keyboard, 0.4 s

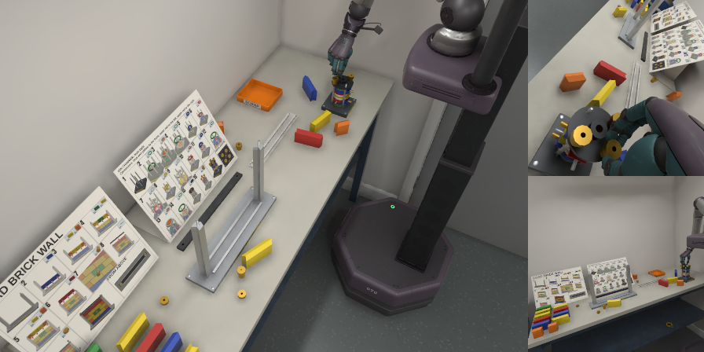R 305 1106 1489, 0 100 0, -59 0 -81, 17, tips 15 31 124, 24 63 125, 6 63 125, -10 40 63, -21 39 56. Base. Camera 1258, 0 76 65, 100 0 0

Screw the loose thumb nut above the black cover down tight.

> f1 e35 j1 x15 thumb 1 1 0 index 0 -1 0 ring 0 0 -3 little -1 0 -3
